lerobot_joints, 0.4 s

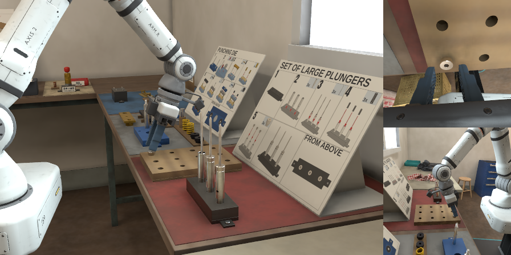R joints -29 28 111 8 62 13, 409 220 47, -37 -7 -93, 19 -98 0, 32. Torso joints 363. Camera 403 -899 392, 10 96 -26, 99 -11 -2
{"j1.pos": -28.6, "j2.pos": 28.2, "j3.pos": 111.1, "j4.pos": 7.5, "j5.pos": 62.1, "j6.pos": 12.9, "grip.pos": 29, "t1.pos": 362.5}

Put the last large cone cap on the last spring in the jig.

{"j1.pos": -28.6, "j2.pos": 29.6, "j3.pos": 111.5, "j4.pos": 7.7, "j5.pos": 60.3, "j6.pos": 12.6, "grip.pos": 29, "t1.pos": 362.6}
